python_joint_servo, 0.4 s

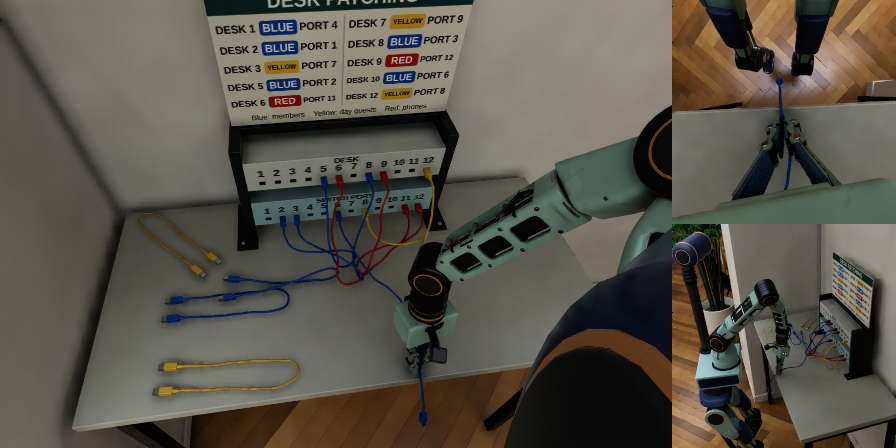R joints 24 41 45 136 -54 36 -135, 301 78 21, -16 -6 -99, -35 94 0, 3. Torso joints 402. Base. Camera -2 252 820, 64 -1 -77, 1 -100 2
arm.servo_j([0.421, 0.718, 0.787, 2.368, -0.937, 0.635, -2.350])
arm.gripper.move(0.003)
torso.move(0.402)
base.move(0.000, 0.000, 0.000)

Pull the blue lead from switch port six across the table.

arm.servo_j([0.449, 0.690, 0.824, 2.374, -0.900, 0.656, -2.376])
arm.gripper.move(0.000)
